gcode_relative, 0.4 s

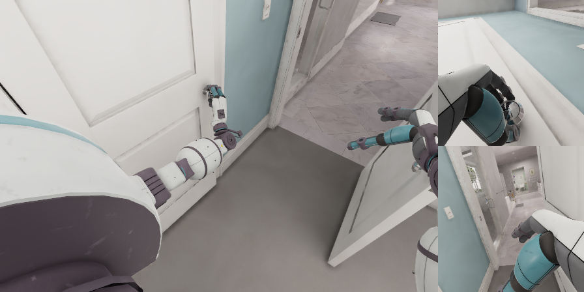R 688 43 1142, 25 72 -64, 96 -14 22, 119, tips 21 -14 152, 30 130 154, 6 130 155. L 741 681 924, 41 91 -7, -13 -2 -99, 45, tips 18 -29 152, 32 -97 155, 6 -92 155. Camera 109 56 1532, 50 45 -74, 67 -74 0

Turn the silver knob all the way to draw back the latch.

T2 G91 G1 X-15.5 Y-94.9 Z-0.3 A-0.5 B11.2 C-8.2 S29.5
